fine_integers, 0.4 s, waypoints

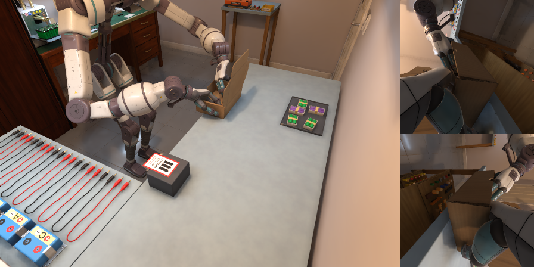R 736 -117 872, 83 -3 -56, 1 100 -4, 7, tips 21 45 152, 29 75 153, 6 69 155. L 723 96 864, 65 -4 -76, 1 100 -4, 81, tips 21 -7 153, 30 -109 154, 5 -108 154. Base. Camera 1125 -1015 1582, -36 66 -66, 88 47 -1
73595,-11702,87228,-138,21667,-464,657,2096,4478,15183,2916,7469,15277,569,6882,15521,72252,9638,86397,-61,24303,-598,8094,2088,-706,15316,2978,-10902,15449,548,-10777,15429,0,0,0

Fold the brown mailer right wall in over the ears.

74006,-11893,85033,-55,21782,-467,55,2293,5343,14897,2916,7269,15177,569,5982,15221,72278,9618,85062,198,24450,-143,8163,2098,-721,15318,3578,-11002,15449,553,-10801,15432,-12,9,3
